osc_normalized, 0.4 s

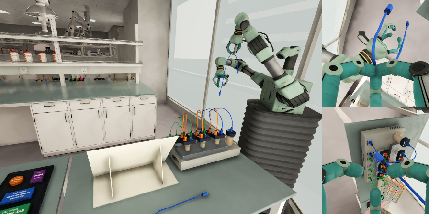R 420 -166 400, -5 54 -84, -8 84 54, 40, tips 0 -28 133, 24 14 133, -24 14 133. L 369 -127 666, 3 -42 -91, -8 90 -42, 0, tips 0 7 133, 6 -4 133, -7 -4 133. Base. Camera 572 1256 658, 23 -91 -33, -97 -26 4

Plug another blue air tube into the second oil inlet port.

[-0.001, 0.001, -0.002, 0.000, 0.000, 0.000, 0.45, 0.000, 0.000, 0.000, 0.000, 0.000, 0.000, 0.000, 0.000, 0.000, 0.000, 0.000, 0.000, 0.000, 0.000, 0.000, 0.80, 0.000, 0.000, 0.000, 0.000, 0.000, 0.000, 0.000, 0.000, 0.000, 0.000, 0.000, 0.000]
